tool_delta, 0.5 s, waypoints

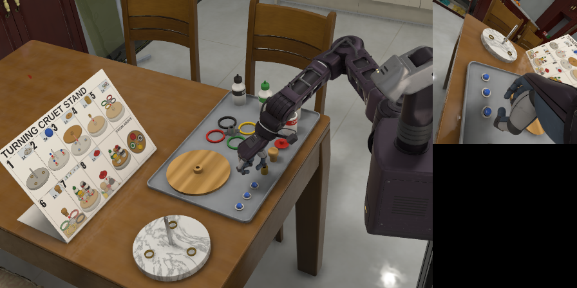R 11 1047 1104, 0 100 1, -92 1 -39, 10, tips 14 23 91, 15 55 92, 5 37 62, -8 33 56, -17 33 50. Base. Camera 1901, -6 65 76, 100 9 0

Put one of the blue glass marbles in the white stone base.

R499500524500500500501t500499500i500500500m500500500r500500500l499500500 B500500500
